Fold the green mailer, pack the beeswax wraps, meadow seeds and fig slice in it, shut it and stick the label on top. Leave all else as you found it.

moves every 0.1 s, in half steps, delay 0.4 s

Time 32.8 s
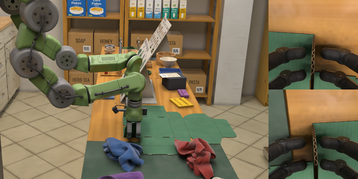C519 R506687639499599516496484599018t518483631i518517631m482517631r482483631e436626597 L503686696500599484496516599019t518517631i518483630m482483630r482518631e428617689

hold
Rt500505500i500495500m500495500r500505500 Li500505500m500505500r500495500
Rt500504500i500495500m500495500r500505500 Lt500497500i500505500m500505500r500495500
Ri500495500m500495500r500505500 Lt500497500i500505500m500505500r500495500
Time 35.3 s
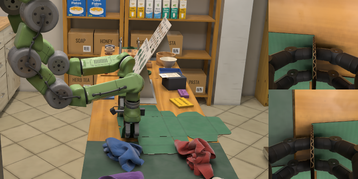C519 R503687637498599516487484598000t518493630i518507630m482507630r482492630e433626596 L495687694502599484487516598000t518507630i518493630m482493630r482507630e417624687

R484500487498484501500 L454500481501484502500
R485500484498484501500 L455500480501486502500
R485498484500486500500 L457500478500486500500
R485498484499486498500 L455500477500486500500
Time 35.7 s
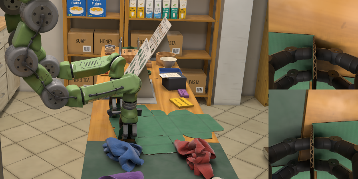C519 R499687635497599515477484596000t518493630i518507630m482507630r482493630e430626594 L485687690504599484477516596000t518507630i518493630m482493630r482507630e407629684

R487498484499484498500 L457498476500486500500
R487500484500486500500 L461498478500486500500
R490500488500488500500 L466500481500488500500
R491498489500490500500 L475500485501492502500
